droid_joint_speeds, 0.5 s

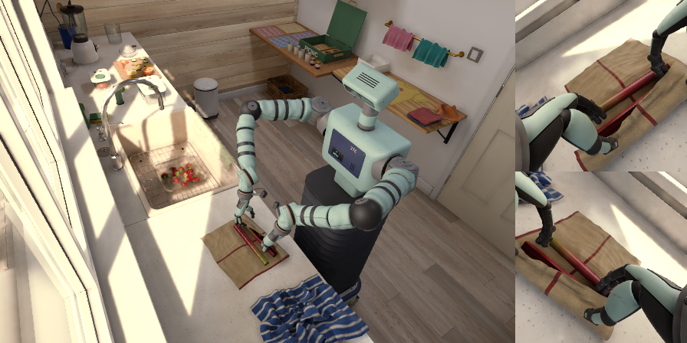R joints 93 43 -106 94 98 -49 83, 479 -69 964, -39 15 -91, 92 15 -37, 34, tips 13 16 105, 18 62 105, 3 64 105. L joints 98 43 -113 103 87 -50 117, 457 72 964, -32 -26 -91, -92 -15 36, 35, tips 12 -16 105, 18 -63 106, 4 -63 105. Torso joints 340. Base. Camera 966 700 2063, -41 -62 -67, -86 51 6

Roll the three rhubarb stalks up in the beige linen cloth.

[-0.06, -0.06, 0.02, -0.06, -0.10, 0.06, -0.09, 0.59, 0.000, 0.000, 0.000, 0.000, 0.000, 0.000, 0.000, 0.000, 0.000, -0.03, -0.03, -0.03, 0.13, -0.28, -0.09, 0.45, 0.58, 0.000, 0.000, 0.000, 0.000, 0.000, 0.000, 0.000, 0.000, 0.000, 0.000, 0.000, 0.000, 0.000]
